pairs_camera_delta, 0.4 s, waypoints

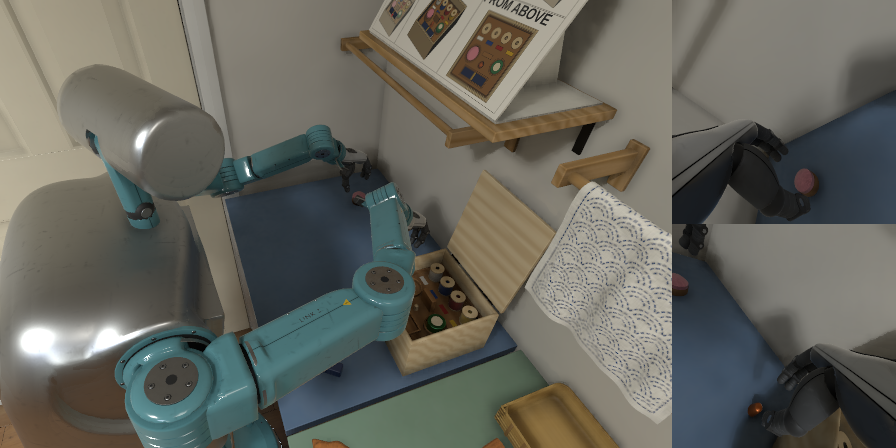R 177 54 1018, -2 75 66, 82 -37 44, 42, tips 15 18 124, 21 75 125, 4 76 125. L 61 -126 1193, 8 67 73, -71 56 -43, 61, tips 15 -9 124, 21 -85 125, 4 -85 125. Base. Camera 807, 2 -75 -67

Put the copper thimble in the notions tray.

R: position x=-1 y=+36 z=+33 rotation rx=-0.1 ry=+0.0 rz=-0.6 grip=+1 thumb thumb_x=+0 thumb_y=+0 thumb_z=+0 index index_x=+0 index_y=+0 index_z=+0 middle middle_x=+0 middle_y=+0 middle_z=+0 | L: position x=+0 y=+0 z=+0 grip=+1 thumb thumb_x=+0 thumb_y=+0 thumb_z=+0 index index_x=+0 index_y=+0 index_z=+0 middle middle_x=+0 middle_y=+0 middle_z=+0 | base forward=+0 left=+0 turn_left=+0.0
